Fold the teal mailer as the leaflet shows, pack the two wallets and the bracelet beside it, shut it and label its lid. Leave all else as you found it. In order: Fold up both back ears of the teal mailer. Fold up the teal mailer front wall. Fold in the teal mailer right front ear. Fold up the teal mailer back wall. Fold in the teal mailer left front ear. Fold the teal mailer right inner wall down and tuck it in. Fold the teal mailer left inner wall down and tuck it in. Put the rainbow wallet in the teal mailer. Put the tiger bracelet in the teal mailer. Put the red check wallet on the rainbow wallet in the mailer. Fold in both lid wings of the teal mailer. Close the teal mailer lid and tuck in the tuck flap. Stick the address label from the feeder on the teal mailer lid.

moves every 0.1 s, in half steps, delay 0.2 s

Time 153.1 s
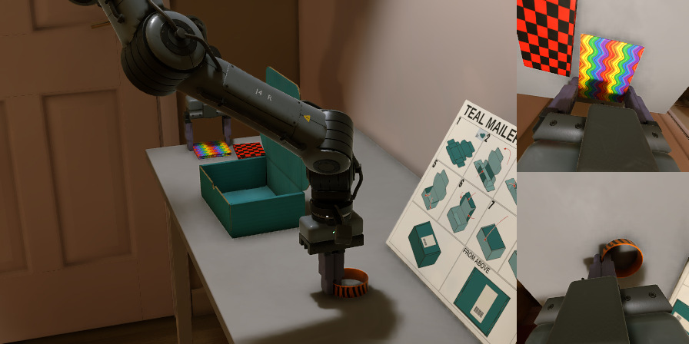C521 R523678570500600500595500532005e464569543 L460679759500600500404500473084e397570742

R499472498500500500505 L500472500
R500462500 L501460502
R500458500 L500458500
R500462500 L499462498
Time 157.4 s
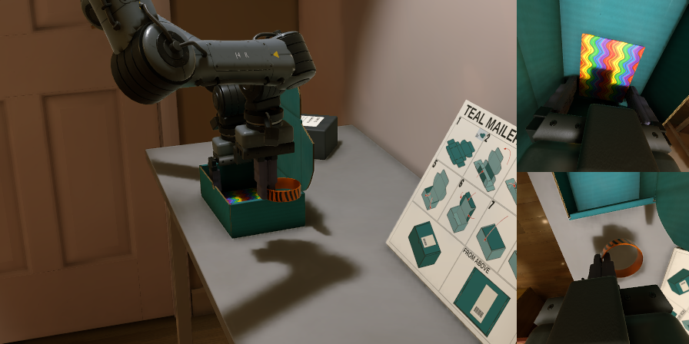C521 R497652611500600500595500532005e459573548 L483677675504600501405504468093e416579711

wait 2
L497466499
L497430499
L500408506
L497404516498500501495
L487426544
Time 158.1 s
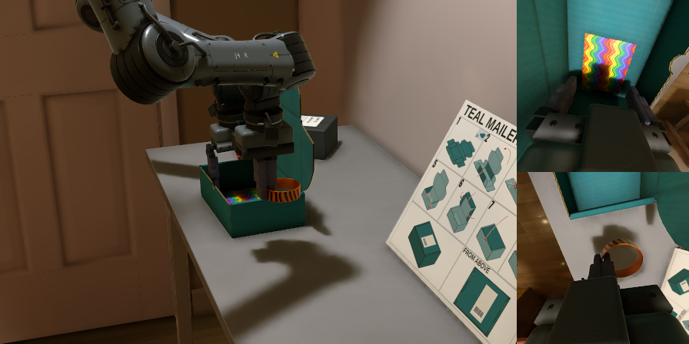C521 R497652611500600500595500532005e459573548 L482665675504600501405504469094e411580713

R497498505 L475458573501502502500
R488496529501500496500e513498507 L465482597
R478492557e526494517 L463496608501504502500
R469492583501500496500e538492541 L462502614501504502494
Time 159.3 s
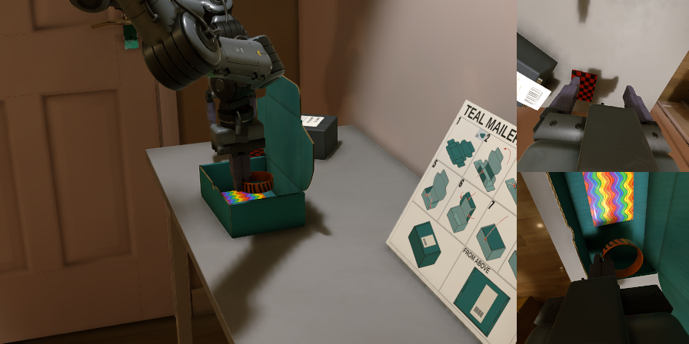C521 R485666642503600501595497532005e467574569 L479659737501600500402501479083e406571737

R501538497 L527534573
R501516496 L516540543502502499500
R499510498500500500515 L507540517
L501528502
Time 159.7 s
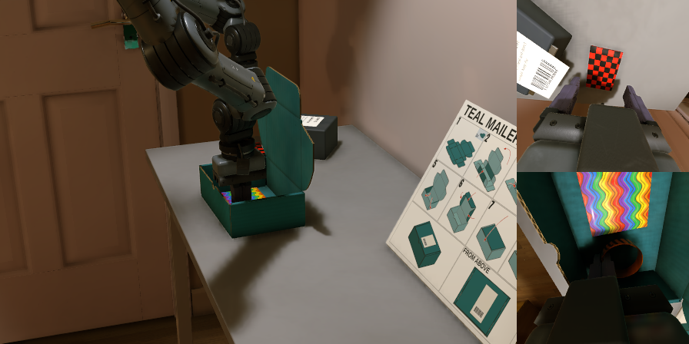C521 R485677642503600501595496532005e466575572 L486666754501600499402500482083e417565740

L500510500500500500500
hold
hold
hold
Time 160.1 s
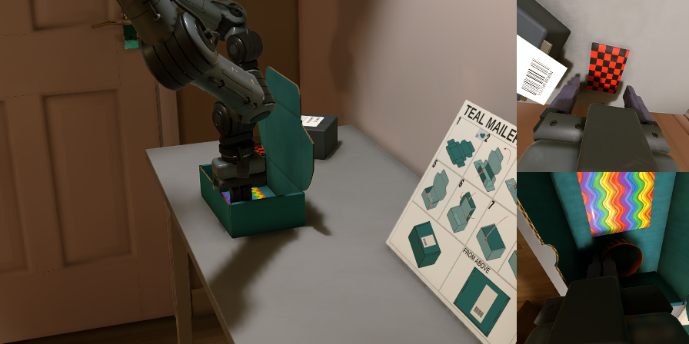C521 R485677642503600501595496532020e466575572 L486669754500600499402500482083e419565738

R500496500
R500470500
R501442497
R503424495
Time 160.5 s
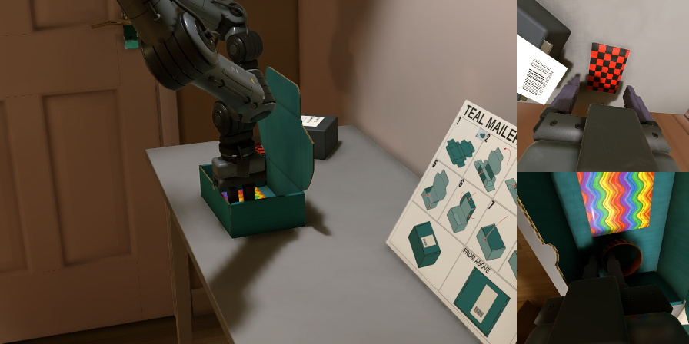C521 R484674642503600501595497532020e466575571 L486669754500600500402500482083e419565738

R504416492498502501510
R510422480498508501500
R519438460499516503500
R529456439499524503500
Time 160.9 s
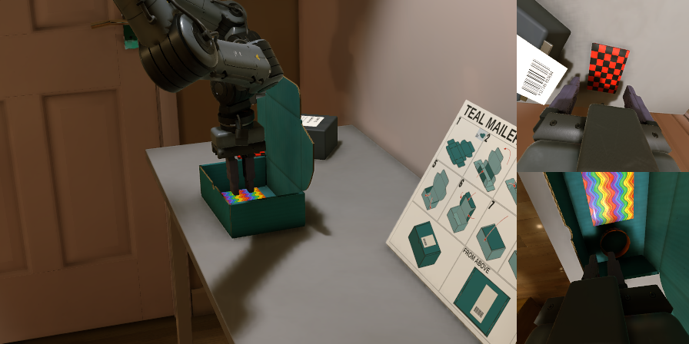C521 R486657640503600501595496530025e466574566 L486669754500600500402500482083e419565738

R536468426499528503500e519478448
R536476422499528504500e535462439
R536478428499528504500e538456442
R528484441499522503500e531462452
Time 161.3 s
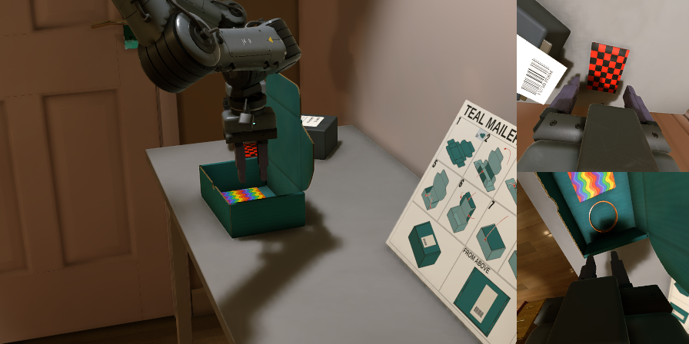C521 R493649625502600501599498511030e470570555 L486669754500600499402500482083e419565738

R520488458499516503500e523470466
R510494478e513482481
hold
R499502503500500500500
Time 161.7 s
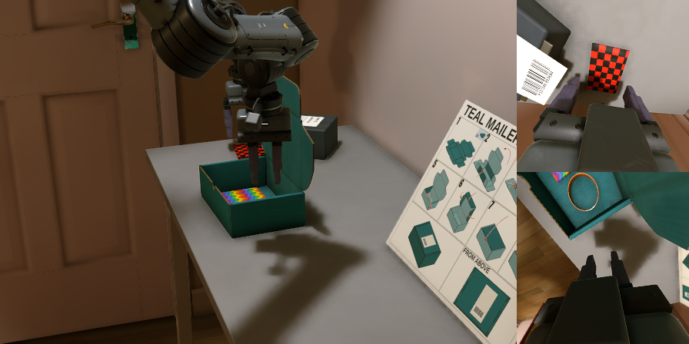C521 R498646616500600500600500498030e475563548 L486669754500600499402500482083e419565738

hold
L500504500
L499524498500504500500
L498542494500506500500
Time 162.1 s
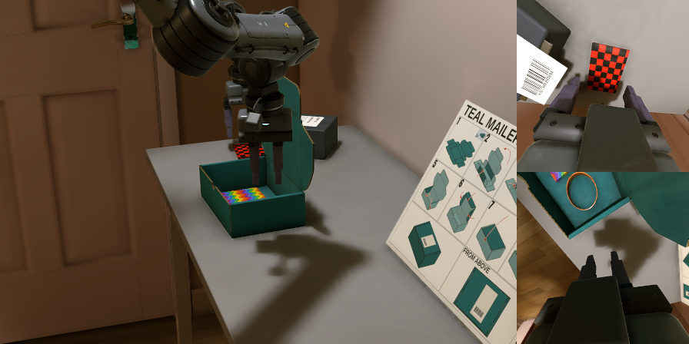C521 R498647616500600500600500498030e475563548 L486670754500600500402500482083e419565738

L498542494
L498532501
L501518502
L500510500
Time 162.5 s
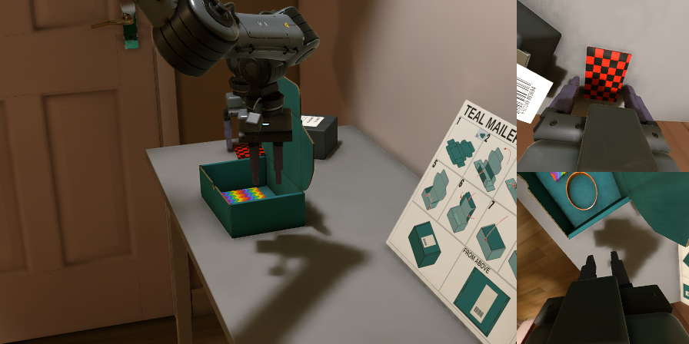C521 R497647616500600500600500498030e475563548 L485678753500600499401500485083e425564734

L500506500
L500506500500500500495
hold
hold
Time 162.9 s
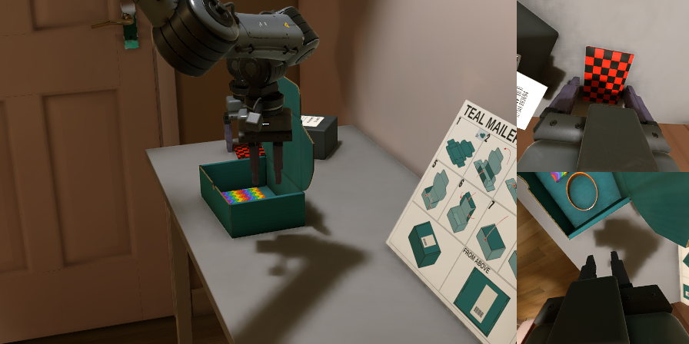C521 R497647616500600500600500498030e475563548 L485679753500600500401500485083e427564733

hold
L497506499500500500495
hold
L495506497500500500495
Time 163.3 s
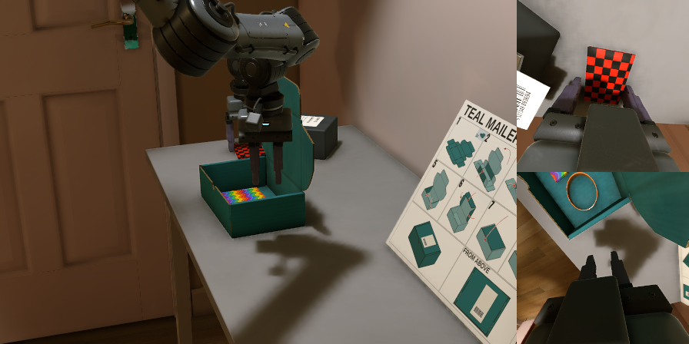C521 R498647616500600500600500498030e475563548 L486679754500600500401500485072e427564733

hold
L495506497500500500495
hold
L497502497
L497494497
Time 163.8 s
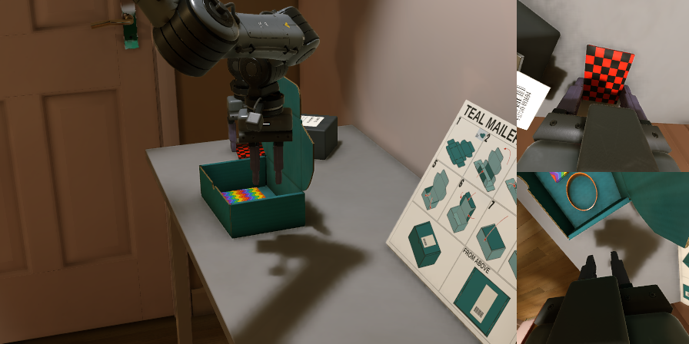C521 R498647616500600500600500498030e475563548 L486679754500600500401500485068e427564733

L497480499
L499464503
L499458503
L500458500
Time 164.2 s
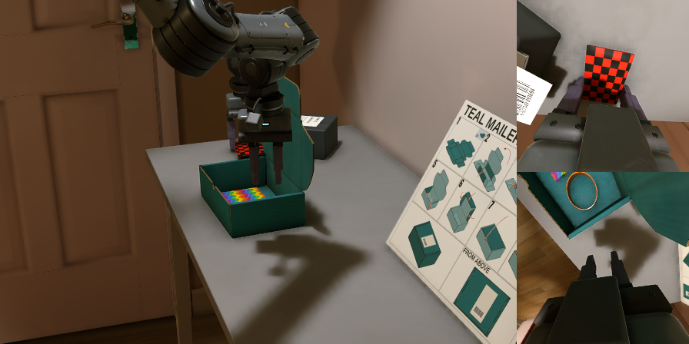C521 R498647616500600500600500498030e475563548 L485675753500600500401500485068e422565736

L500468500
L500484500
hold
hold
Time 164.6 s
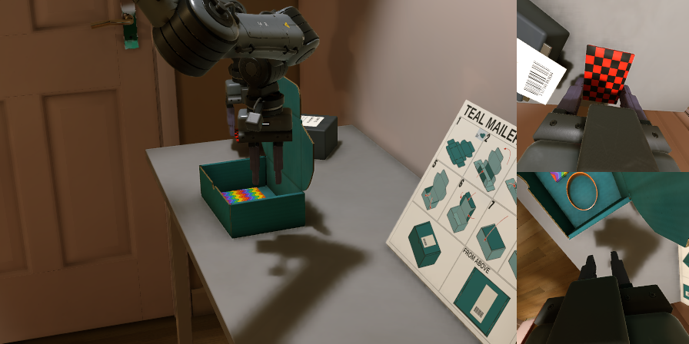C521 R498647616500600500600500498030e475563548 L485668754500600500401500485068e418565739

hold
R501470497504490501500e518476484 L493476479499498498500
R501442497507478502500e537452472 L484452455499496498500
R510428499507472502500e547442477 L473450429500496500500e441526493
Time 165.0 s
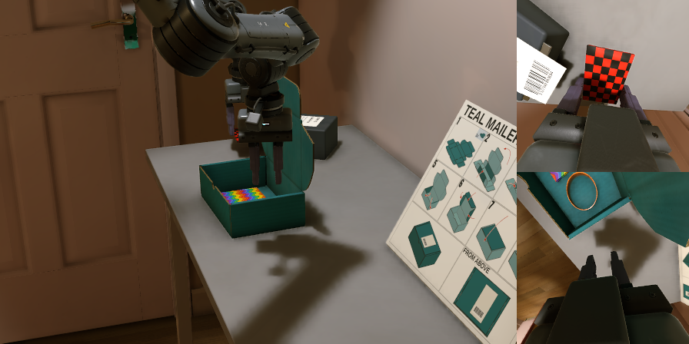C521 R497644616500600501600500501030e476561546 L485666752501600500401501484068e415566740

R518426511509470501500e551438488 L469458413500494500500
R537434526509472501500e557436507 L464472398499492498500
R552452540507476502500e559438528 L460482393499492498500
R561472542505482503500e552446540 L461486389498492501500
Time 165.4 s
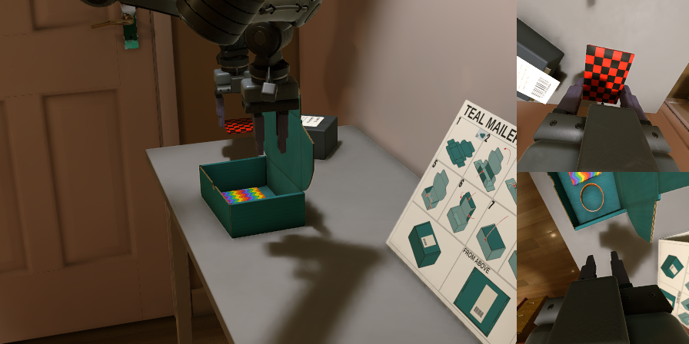C521 R502629619498600507597500522030e488548544 L478657734502600501402502479068e403572737

R564488537503488501500e544452541 L467486389498492501500
R556500524e532464536 L484490390500492500500
R543504518e517482526 L501494391500494500500
R523504507 L520498389499496498500
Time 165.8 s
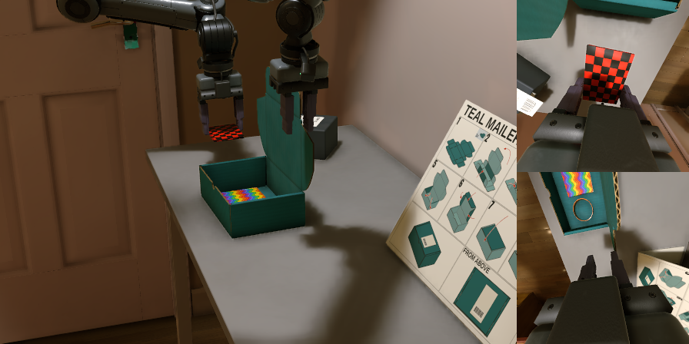C521 R515625626496599509595501532030e497538553 L472654710503600500404503473068e397578727

R508502504502500499500 L532500389499496498500
R500502500 L537502390500496500500
L540506393500496500500
L532526415
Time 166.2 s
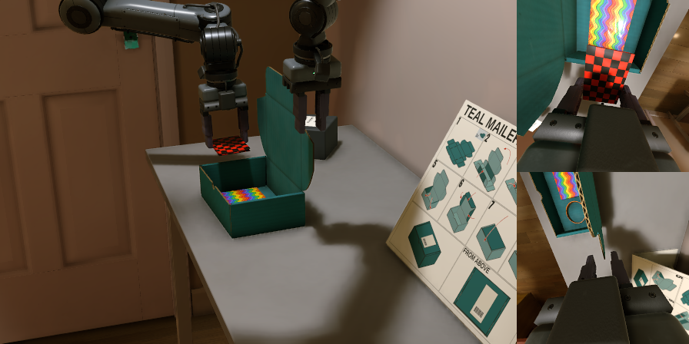C521 R518626628496599510595500532030e498537554 L478654685503600500405503470068e404581714

L521550439499498498500
L511580467
L505596488
L501574502
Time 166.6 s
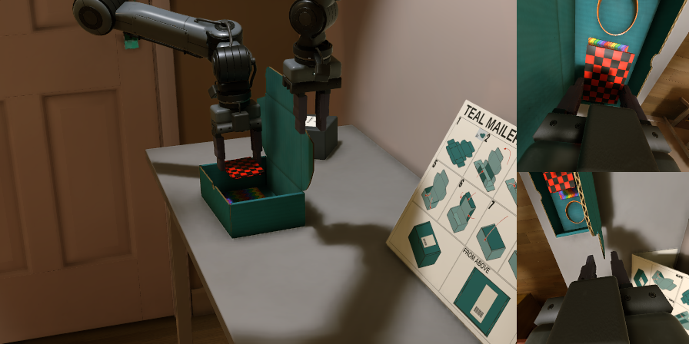C521 R518626627497599510595500532030e498537554 L483664671503600501405503468068e413580710

L499538504
L501516504
L501508502500500500514
L500504500
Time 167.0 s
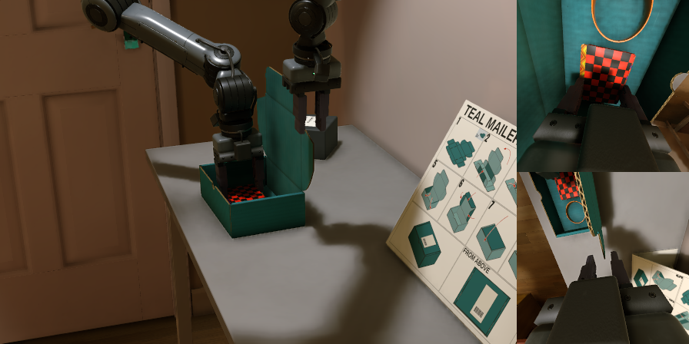C521 R518626628497599510595500532030e498537554 L483675671504600501405504468068e416579710

hold
L498502501
hold
hold
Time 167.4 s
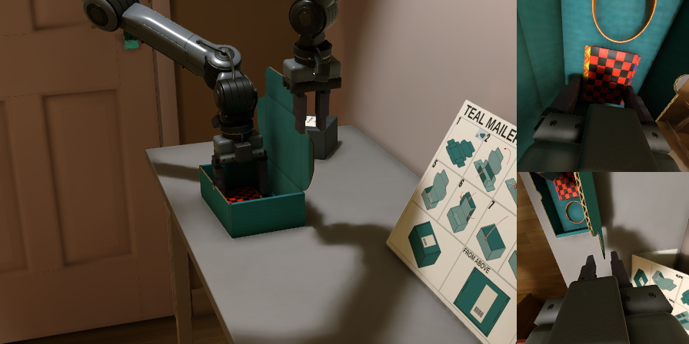C521 R518626628497599510595500532030e498537554 L484675671504600500405503468081e417579710

L497470499
L497436499
L499414504497500499500
L495408512495500497495
L486414529486500496500
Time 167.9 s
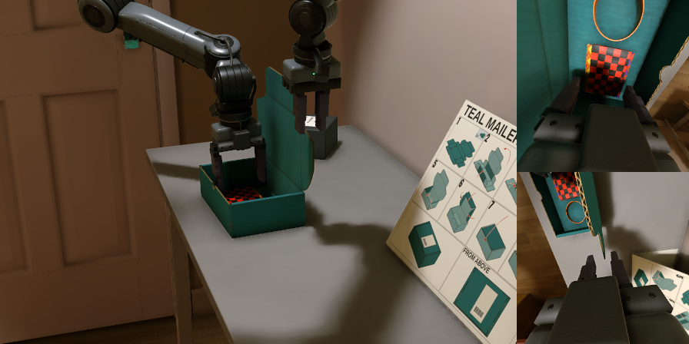C521 R518626627497599510595500532030e498537554 L483664671504600499405504468082e412580711

L477426547475500495500
L468438566466500492500
L466444573461500489500e443492572
L471446576459502490500e452472607
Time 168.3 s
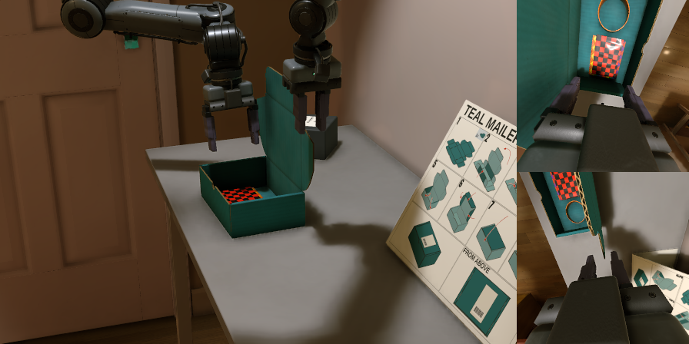C521 R518626627497599510595500532030e498537554 L479647680509598483405503468082e400582713

L488448575457502490500e462456614
L514454573455502489495e485448605
L539460570455502489500e514446590
L558470559463500490495e540452567
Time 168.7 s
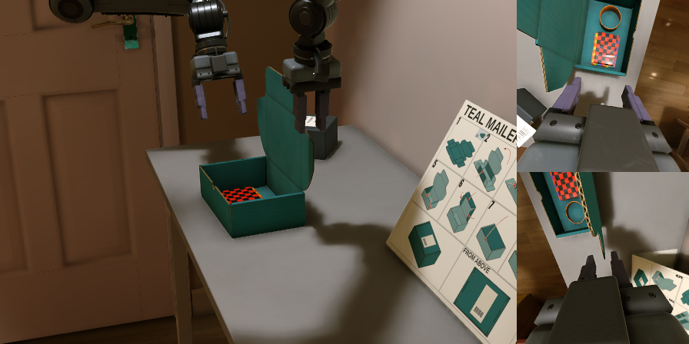C521 R518626628497599510595500532030e498537554 L476636696516587454405501468072e392574735

L564484545475500493500e556460543
L558498526488500495495e558468524
L548504514e550476512
L527504506500500500495e529488506
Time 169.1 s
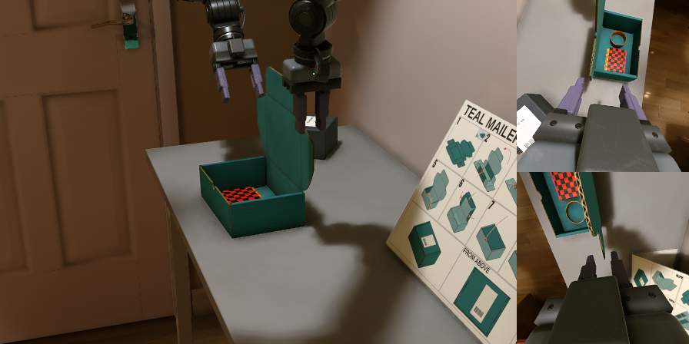C521 R518626628497599510595500532030e498537554 L488632706521575437405500469062e403565746

Le509496501
L497500499500500500495
L500500500
L500500500500500500495
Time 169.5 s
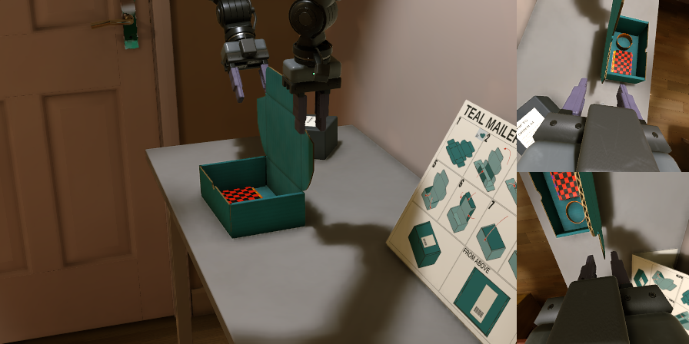C521 R518626628497599510595500532030e498537554 L492633707521575437405500469052e407563747

L500500500
L500500500500500500495
hold
L500500500500498500495
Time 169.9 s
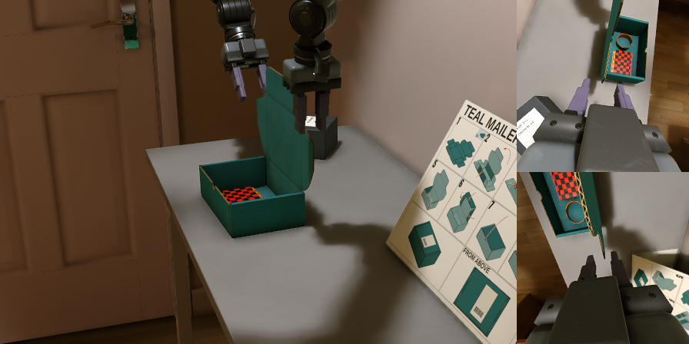C521 R518626627497599510595500532030e498537554 L492633707521575437405500469042e407564747

hold
L500500500500500500495
hold
R500502500500500500488 L501504496500500500486
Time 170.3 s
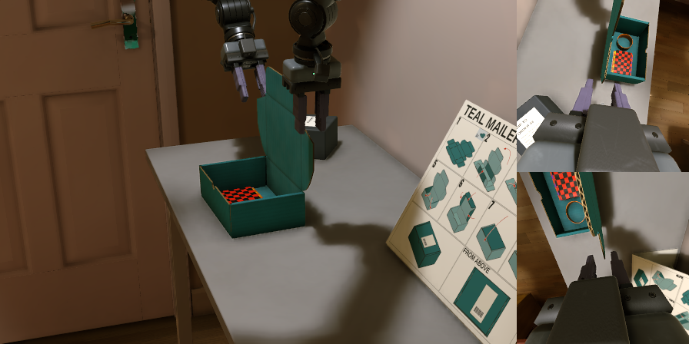C521 R518626628497599510595500532030e498537554 L492633707521575437405500468032e407564747

R498520501 L505522482
R497536503500500500482 L508542466502500499494
R499536503 L511546461
R501528502499500498470 L511538467500500500488
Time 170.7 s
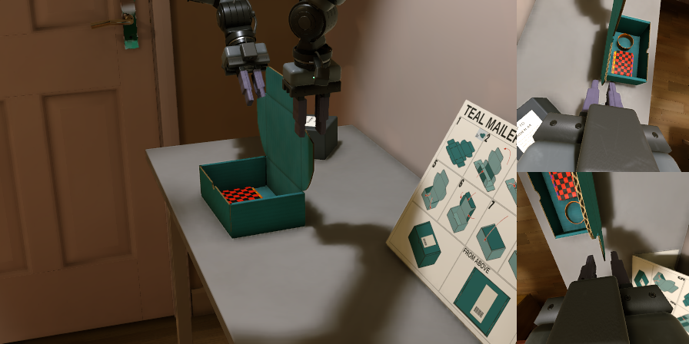C521 R518630628496599510595500532030e497539555 L493637703521575438405500468012e408565744

R499522503 L509524481
R499516503 L501522483
R492516500500502500500 L494522481501496502500
R487516498501508502500 L487522479501490502500
